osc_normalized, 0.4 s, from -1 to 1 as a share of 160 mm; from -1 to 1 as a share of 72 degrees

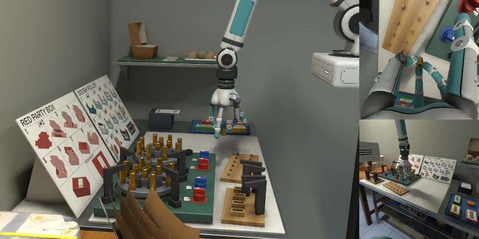R 466 -20 136, -1 -1 -100, 85 -53 0, 13, tips 0 -14 146, 99 -32 140, 9 12 146, -8 11 146, -99 -32 141. Base. Camera 497 1464 525, 9 -97 -24, -100 -9 2

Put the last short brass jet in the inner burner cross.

[0.540, 0.255, 0.100, 0.001, -0.001, -0.043, 1.00, 0.000, 0.000, 0.000, -0.048, 0.016, 0.028, 0.000, 0.000, 0.000, 0.000, 0.000, 0.000, 0.000, 0.000, 0.000, 0.000, 0.000, 0.000]
